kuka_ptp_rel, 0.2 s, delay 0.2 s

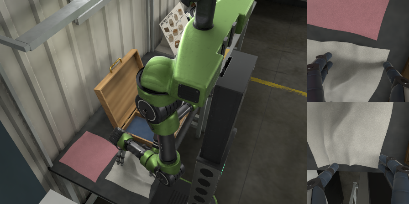R joints -71 -21 104 25 -40 146, 153 98 47, 0 13 -99, 5 -99 -13, 96, tips 0 -56 146, 12 58 147, -12 56 147. L joints -17 -16 100 34 -74 102, 340 95 29, 0 10 -99, 4 -99 -10, 121, tips 0 70 145, 12 -69 147, -12 -68 147. Torso joints 812. Base. Camera -185 785 1357, 31 -61 -73, -89 -45 0

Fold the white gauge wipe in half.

R: PTP_REL {A1 -1.21, A2 3.09, A3 -2.21, A4 -2.80, A5 -2.37, A6 3.70}
R: GRIP(95.8)
R: SET_thumb({thumb_x 0.0, thumb_y -6.5, thumb_z -0.7})
R: SET_index({index_x 0.0, index_y 2.3, index_z -0.7})
R: SET_middle({middle_x 0.0, middle_y 3.6, middle_z -0.7})
L: PTP_REL {A1 1.19, A2 0.07, A3 -0.77, A4 1.83, A5 -0.51, A6 -2.46}
L: GRIP(121.7)
